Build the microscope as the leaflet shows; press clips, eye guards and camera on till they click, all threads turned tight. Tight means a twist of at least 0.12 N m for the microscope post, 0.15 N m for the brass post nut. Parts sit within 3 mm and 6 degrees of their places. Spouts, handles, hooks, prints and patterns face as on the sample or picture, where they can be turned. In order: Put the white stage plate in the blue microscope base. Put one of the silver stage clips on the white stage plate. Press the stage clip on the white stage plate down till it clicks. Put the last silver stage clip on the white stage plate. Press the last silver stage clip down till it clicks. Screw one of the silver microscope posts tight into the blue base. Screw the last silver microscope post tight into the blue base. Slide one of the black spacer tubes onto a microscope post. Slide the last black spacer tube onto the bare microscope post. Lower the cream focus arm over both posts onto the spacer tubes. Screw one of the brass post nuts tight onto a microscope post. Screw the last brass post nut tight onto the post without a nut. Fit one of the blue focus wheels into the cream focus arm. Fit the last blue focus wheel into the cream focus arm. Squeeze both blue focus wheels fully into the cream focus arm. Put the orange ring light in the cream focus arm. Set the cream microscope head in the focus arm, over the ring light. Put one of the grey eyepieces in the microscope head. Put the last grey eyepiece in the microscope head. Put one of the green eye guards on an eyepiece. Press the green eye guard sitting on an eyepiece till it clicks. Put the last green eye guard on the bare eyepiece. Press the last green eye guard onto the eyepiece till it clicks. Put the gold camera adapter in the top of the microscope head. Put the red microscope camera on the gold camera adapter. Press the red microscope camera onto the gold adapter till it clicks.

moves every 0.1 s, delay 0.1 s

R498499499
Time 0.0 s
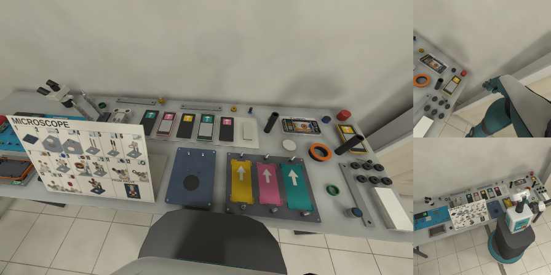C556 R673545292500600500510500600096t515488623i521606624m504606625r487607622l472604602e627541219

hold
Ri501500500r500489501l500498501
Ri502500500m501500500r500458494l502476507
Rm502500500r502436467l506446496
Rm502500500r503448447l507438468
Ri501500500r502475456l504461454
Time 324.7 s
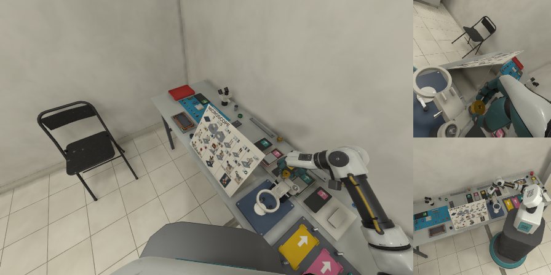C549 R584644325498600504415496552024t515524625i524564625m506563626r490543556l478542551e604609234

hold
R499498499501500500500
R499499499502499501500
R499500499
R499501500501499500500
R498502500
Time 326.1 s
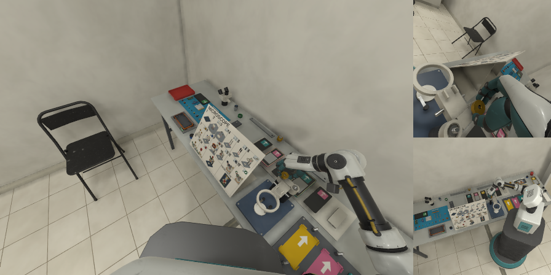C549 R584648325497600506414495551024t515524625i524564625m506563626r490543556l478542551e603610233

hold
hold
R499499500501508500500
R499500500500516500500
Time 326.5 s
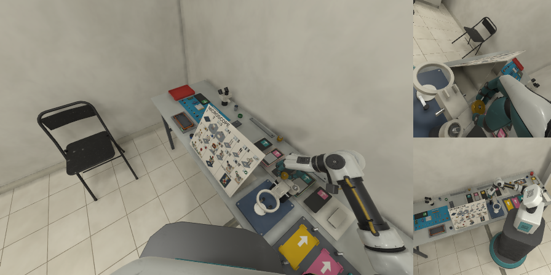C549 R584649325498600506414495551024t515525625i524564625m506564626r490543556l478542551e603611233

R499500500500521500500
R499500500500521500500
R499500500501521500500
R499500500501521500500
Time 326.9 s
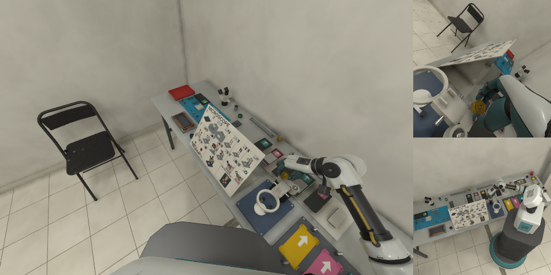C549 R584649325499600507430495571024t514525624i524564625m506564626r490543556l478542551e603611226

R499500501500521500500
R499500501500522500500
R499500501500522500500
R499500500500520500500
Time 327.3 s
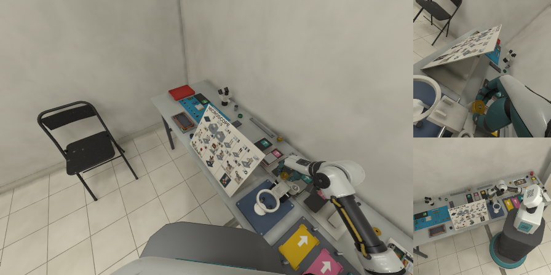C549 R584649325501600507449494586024t514525624i524564625m506564626r490543556l478542551e600613223

R499500500500513500500
R499500500500506500500
Rt503513497i498493498m500492496
hold
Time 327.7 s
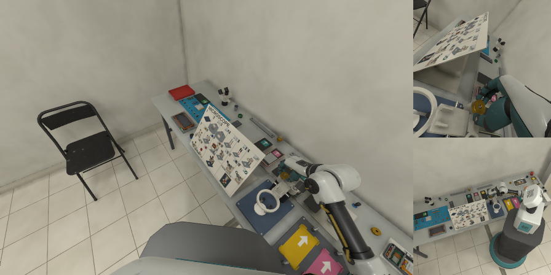C549 R584649325502600507467494594024t514525624i524564625m506564626r490543556l478542551e595617221

hold
R499500500499500500500t501506499i500496499m500496499
R499500499498500500500t499500500i501500500m500500501
R499500502498500501500t499498500i500502500m500502500
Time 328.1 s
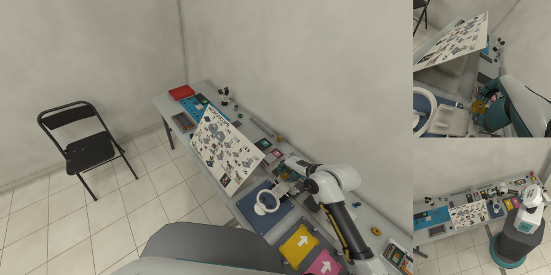C549 R584649325502600506467494594024t515525624i524564625m506564625r490543556l478542551e595617221

R498501505497500501500t500496500i500504500m500504500
R497500507t500490500i500512500m500512499r500499502l500499501
R495499508498500500500t501486500i500514500m500515500r500499504l501498505
R492499508498500500500t501488499i499510499m500511499l500499503
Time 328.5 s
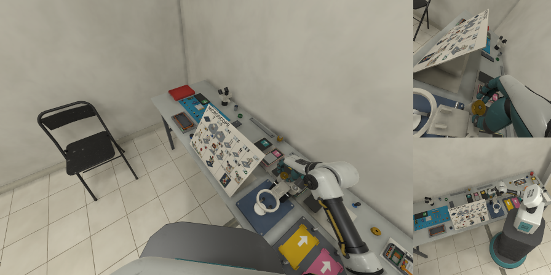C549 R584649326501600503467497594035t514520625i525570626m506569626r490542556l478542551e592619225

R489499509497500501500t501497500i499504500m501504500r500499507l501499505
R487499508t500503500r500499505l501499504
R488498509t500505500r500499505
R491498510t500508500r500500502l500499502
